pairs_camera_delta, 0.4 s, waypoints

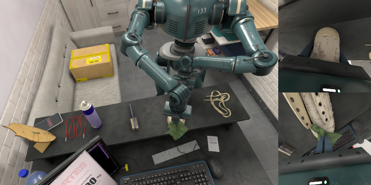R 169 134 799, 10 61 78, 95 18 -26, 4. L 220 30 924, -5 89 46, 95 18 -25, 66. Base. Camera 785, -9 -61 -79

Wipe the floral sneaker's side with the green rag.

R: position x=+2 y=-9 z=+4 rotation rx=+0.3 ry=-0.1 rz=+0.1 grip=-4 | L: position x=+0 y=+0 z=+0 rotation rx=-0.3 ry=+0.1 rz=-0.3 grip=-10 | base forward=+0 left=+0 turn_left=+0.0
